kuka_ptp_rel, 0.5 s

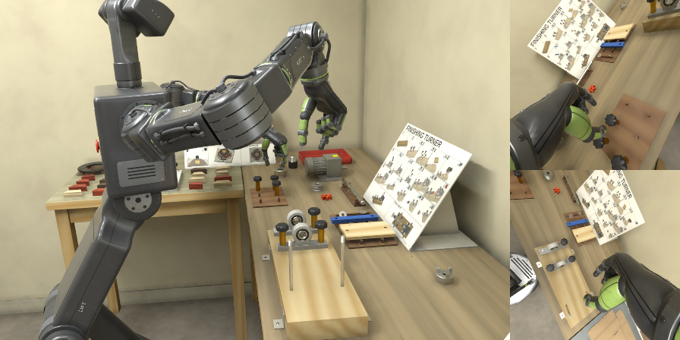R joints 125 69 -97 112 104 -94 27, 386 -305 1168, -33 -10 -94, 90 27 -34, 26, tips 15 18 124, 15 75 126, 7 44 74, -10 40 66, -22 39 60. L joints 85 65 -95 98 96 -45 -16, 513 267 952, 0 1 -100, -71 70 1, 29, tips 15 -16 125, 15 -77 125, 6 -43 74, -10 -40 66, -22 -39 60. Torso joints 454. Base. Camera -40 -1179 1407, 30 91 -29, 94 -32 -5

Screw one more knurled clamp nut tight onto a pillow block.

R: PTP_REL {A1 -0.22, A2 0.18, A3 -0.12, A4 -0.43, A5 -0.11, A6 0.14, A7 -0.59}
L: PTP_REL {A1 0.09, A2 -0.45, A3 -0.06, A4 -0.19, A5 -0.27, A6 -0.12, A7 0.41}
L: GRIP(29.5)
SET_base({forward -0.5, left 0.6, turn_left -0.06})
